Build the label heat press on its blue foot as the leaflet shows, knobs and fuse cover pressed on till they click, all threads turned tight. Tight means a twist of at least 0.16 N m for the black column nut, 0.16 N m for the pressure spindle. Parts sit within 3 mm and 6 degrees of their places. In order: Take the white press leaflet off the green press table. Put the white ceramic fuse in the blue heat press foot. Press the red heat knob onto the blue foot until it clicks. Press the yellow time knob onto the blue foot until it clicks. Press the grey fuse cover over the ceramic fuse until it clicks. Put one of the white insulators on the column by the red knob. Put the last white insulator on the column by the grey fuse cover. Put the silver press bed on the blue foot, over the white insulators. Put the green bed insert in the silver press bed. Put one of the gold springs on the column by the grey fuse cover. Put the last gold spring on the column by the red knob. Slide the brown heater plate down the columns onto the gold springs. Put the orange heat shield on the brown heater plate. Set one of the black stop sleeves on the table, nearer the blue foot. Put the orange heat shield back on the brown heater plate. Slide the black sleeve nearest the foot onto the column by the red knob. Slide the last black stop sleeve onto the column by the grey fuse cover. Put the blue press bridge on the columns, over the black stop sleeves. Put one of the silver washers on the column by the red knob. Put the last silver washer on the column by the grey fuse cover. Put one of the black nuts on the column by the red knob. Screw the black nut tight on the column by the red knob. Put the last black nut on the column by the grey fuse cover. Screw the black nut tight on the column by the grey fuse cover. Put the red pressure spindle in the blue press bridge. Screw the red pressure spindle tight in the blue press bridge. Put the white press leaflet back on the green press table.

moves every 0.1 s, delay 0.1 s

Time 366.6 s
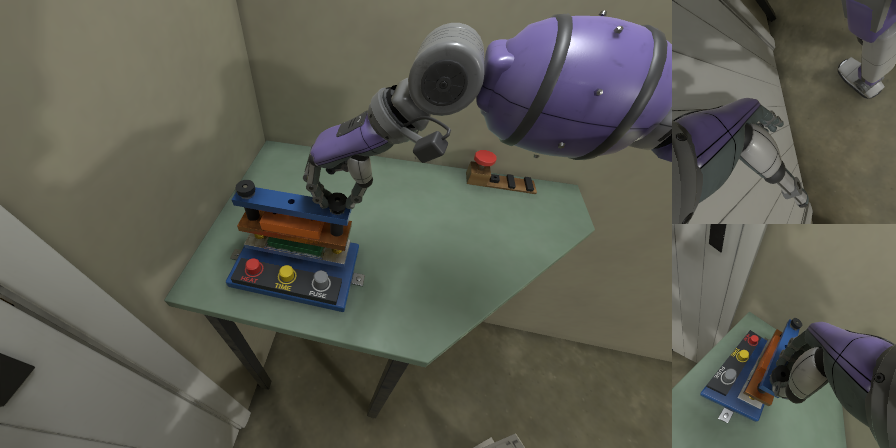C550 R501583329499600500405499531021t515529624i524566625m507566625r490544555e594537296 L425727183496576436523438425096t515512623i521394624m504394625r487393622e441602187 E488550

R500501500500521500500
R501501500500520500500
R500501500500520500500
R500501500500520499500e495498504
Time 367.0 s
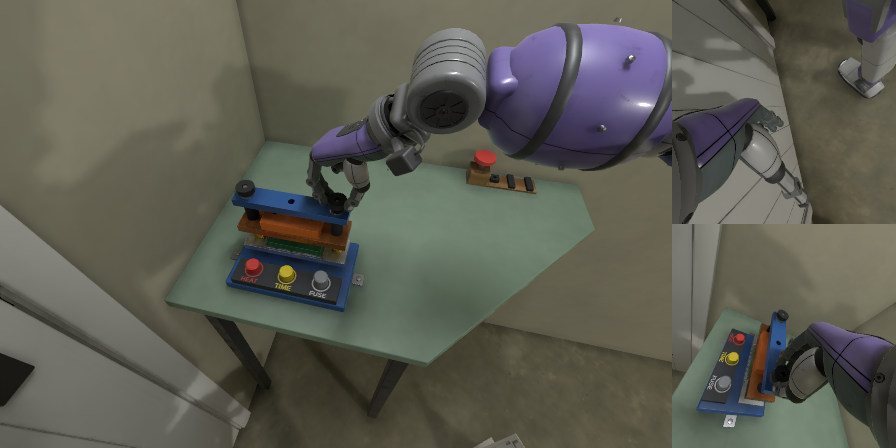C550 R501583329499600500416499554021t515529624i524566625m507566625r490544555e594537296 L425727183496576436523438425096t515512623i521394624m504394625r487393622e441602187 E488550

R500501500500520499500
R500501500500520500500t503516495
R500501500500519500500
R500501500500512500500
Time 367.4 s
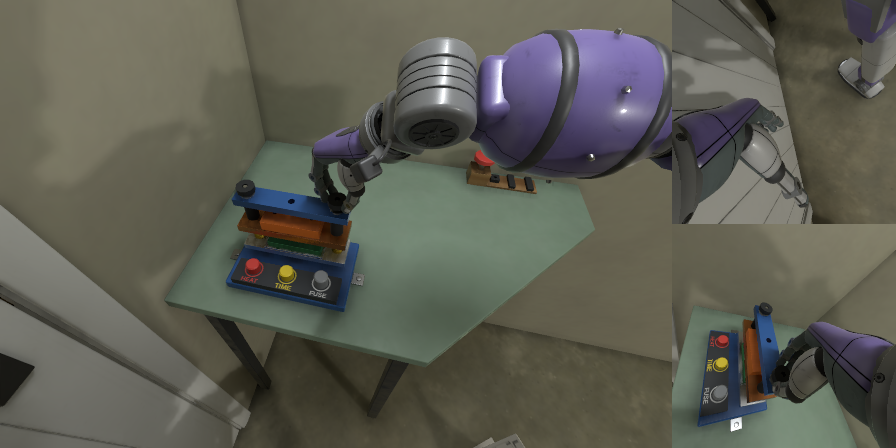C550 R501583329499600501435499576022t515529624i524566625m507565625r490544555e592537298 L425727183496577436523438425096t515512623i521394624m504394625r487393622e442602187 E488550

hold
hold
Rt502513496i499494498m499494498
Rt501504499i500498499m500498499
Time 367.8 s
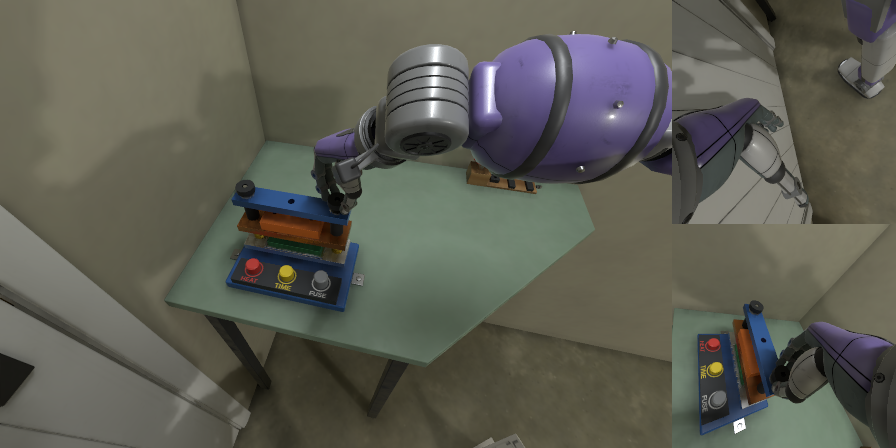C550 R501583329499600501444499583022t515529624i524566625m507565625r490544555e591538299 L425727183496576436523438425096t515512623i521394624m504394625r487393622e441602187 E488550

Rt500499500i500501500m500501500
Rt500499500i500501500
Rt500498500i500502500m500502500
Rt500498500i500502500m500502500
Rt500495500i500505500m500505500r500499502
Ri500504500r500499505
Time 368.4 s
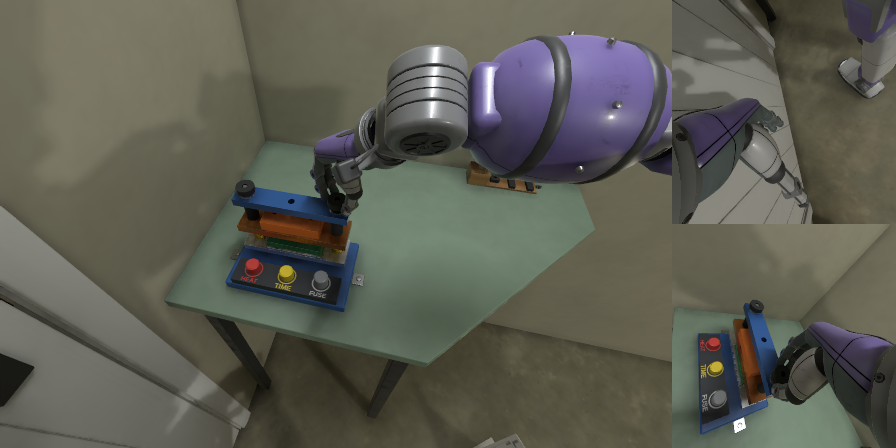C550 R501584329500600501443499582028t515526624i524569625m506568625r490544556e591538299 L425727183496576436523438425096t515512623i521394624m504394625r487393622e441602187 E488550

Rt500496500r500499505
Rr500499505
Rm500501501r500499505
Rr500499504
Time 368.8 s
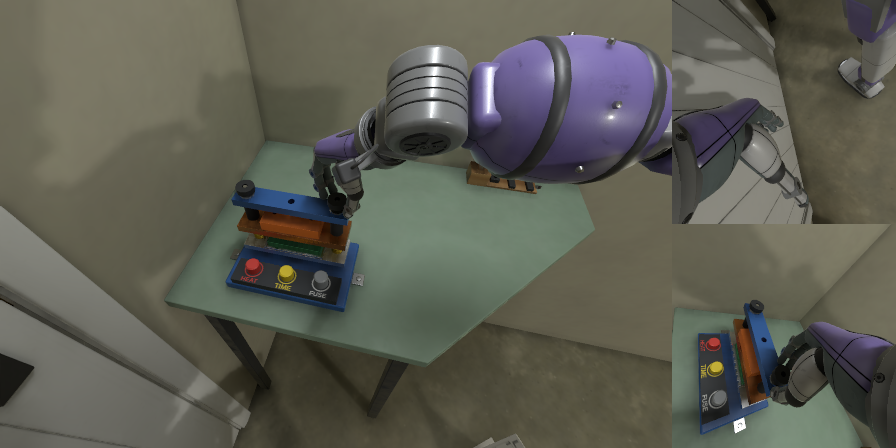C550 R501584329499600501443499582036t515522624i524573625m506572625r490542562e591538299 L425727183496576436523438425096t515512623i521394624m504394625r487393622e441602187 E488550

Rr500499503
Rr500499502
R500500500500497500500
R500501499500480499500
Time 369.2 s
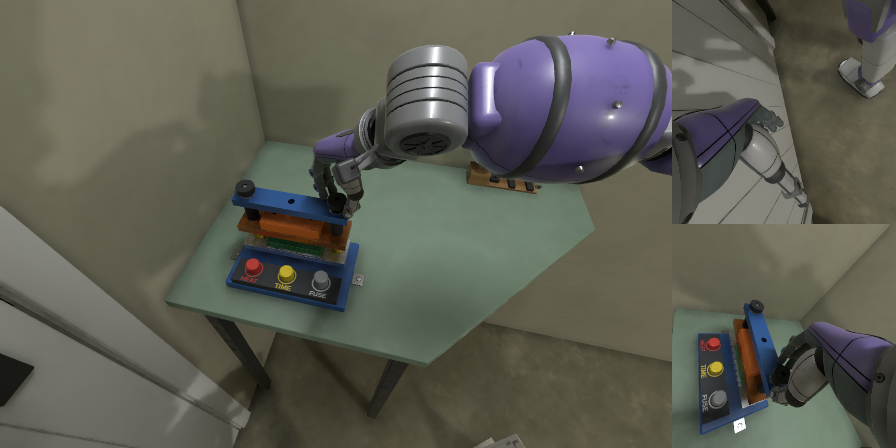C550 R501584329499600501442499581036t515521624i524573625m506573626r490540566e591538298 L425727183496576436523438425096t515512623i521394624m504394625r487393622e441602187 E488550

R501501499500462499500t500500501
R501500500500453500500
R500499501500454501500
R499498502500469501500e498496502
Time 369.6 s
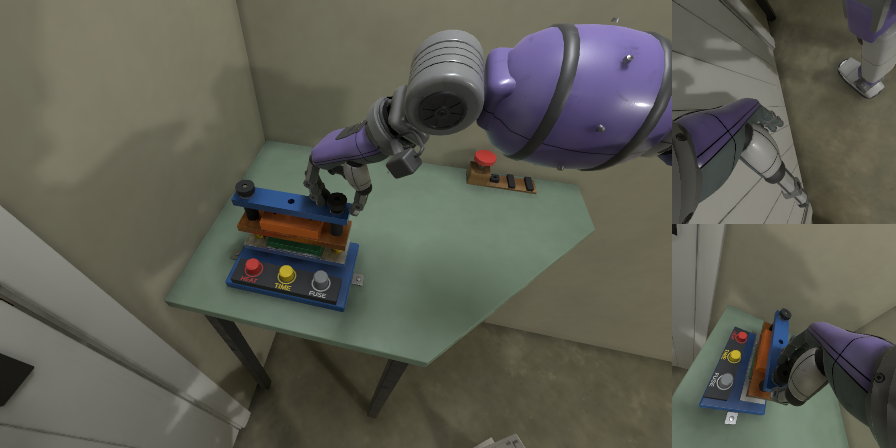C550 R501584329501600501409500542037t515521625i524573625m506573626r490540566e594537296 L425727183496576436523438425096t515512623i521394624m504394625r487393622e441602187 E488550

R498499503499487500500
R495499512
R491500521
R489500501
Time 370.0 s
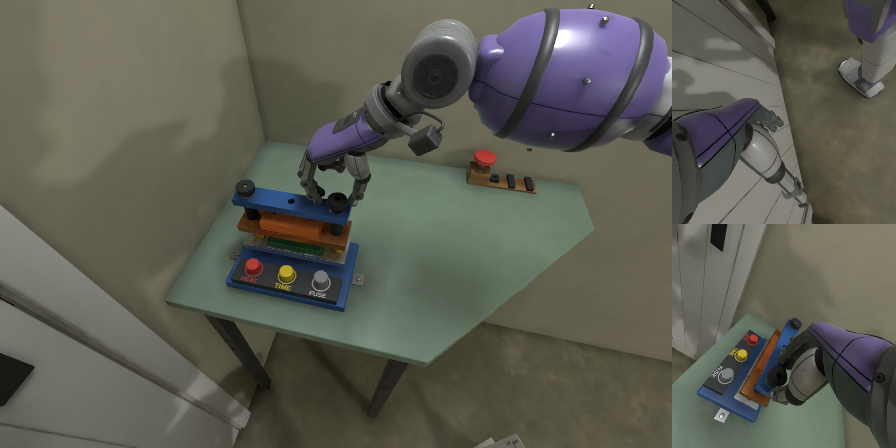C550 R499583334500600500403500523037t515521625i524573625m506573626r490540566e590536299 L425727183496576436523438425096t515512623i521394624m504394625r487393622e441602187 E488550

R489501470
R503500463
R518500475t509506500
R524500509
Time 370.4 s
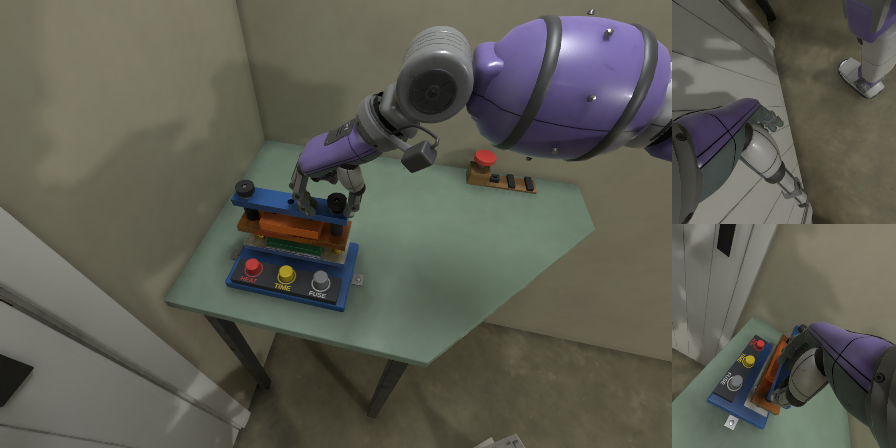C550 R499583324500600500403500523038t514520625i524573625m506573626r490540566e592537298 L425727183496576436523438425096t515512623i521394624m504394625r487393622e441602187 E488550

R518501536t501501500
R500501538m499496499e488498509
R482501523i498496500m499495499
R475500490m500499499
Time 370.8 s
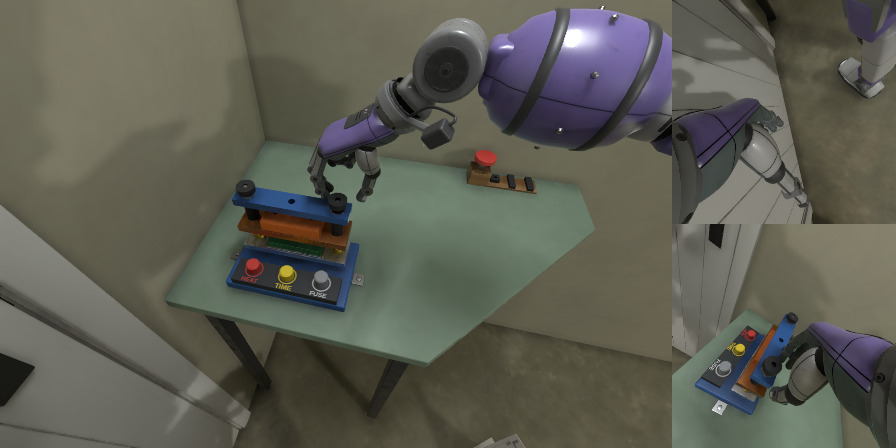C550 R501584335500600499403500523037t516521625i524573625m506572625r490540566e590536299 L425727182496576436523438425096t515512623i521394624m504394625r487393622e441602187 E488550

R482500463
R502499462
R519500476
R524500510
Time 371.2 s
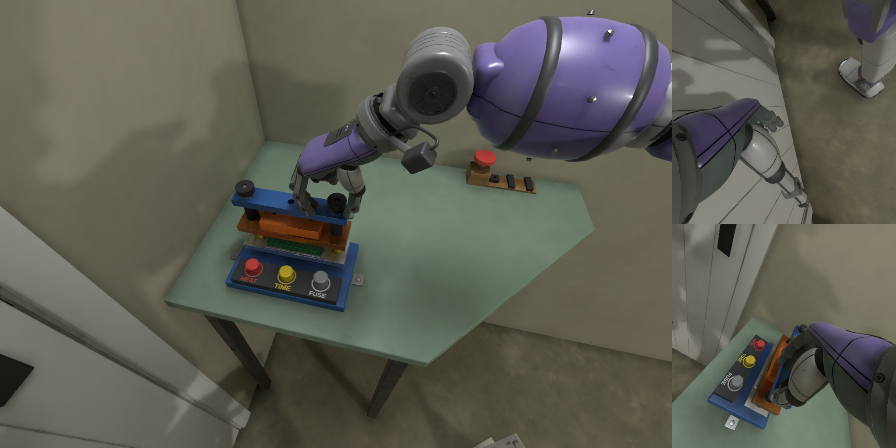C550 R501584324500600500403500523037t515520625i523572625m506572625r490540566e595537296 L425727183496577436523438425096t515512623i521394624m504394625r487393622e442602187 E488550

R518500537e500498500
R500501540m499497500e485498511
R482501523m499496500e478499515
R476500490
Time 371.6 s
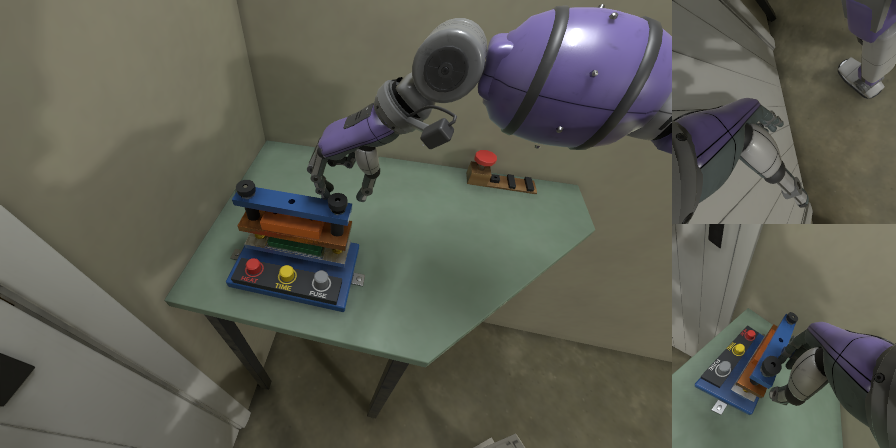C550 R501584335500600499403500523037t515521625i523573625m506573625r490540566e590536299 L425727182496576436523438425096t515512623i521394624m504394625r487393622e441602186 E488550

R482499463
R501500462
R519500478
R525500510t502503499
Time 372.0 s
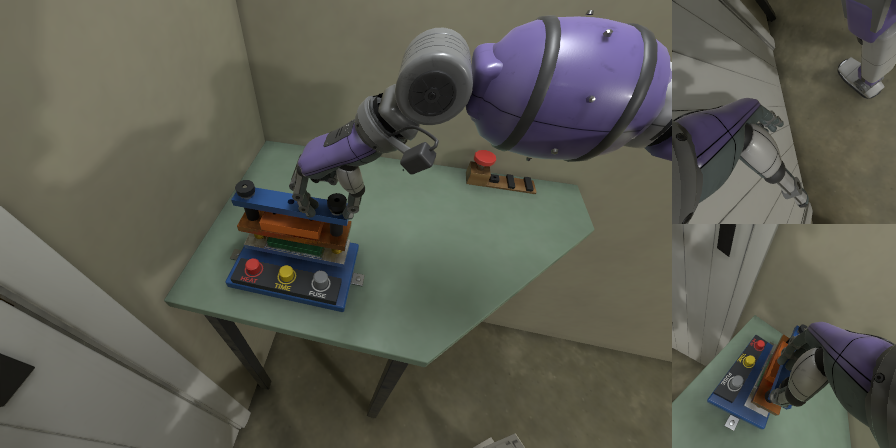C550 R500584324500600500403500523037t515520625i523573625m506572625r490540566e595536296 L425727183496576436523438425096t515512623i521394624m504394625r487393622e442602187 E488550

R518501536
R499501539e487498510
R482501524m500495498
R476500491m500499500
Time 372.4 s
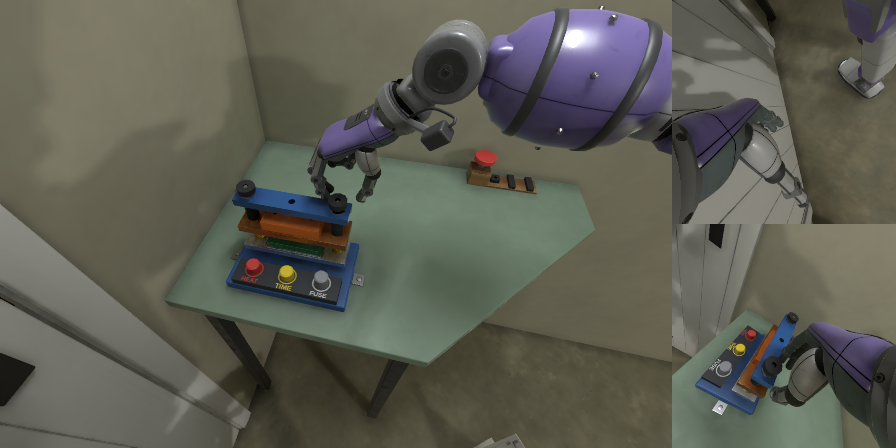C550 R502584335500600499403500523037t515522624i523574625m506573626r490540566e593536297 L425727182496576436523438425096t515512623i521394624m504394625r487393622e441602187 E488550

R482500463
R501499463
R518499477
R524500510t502503500
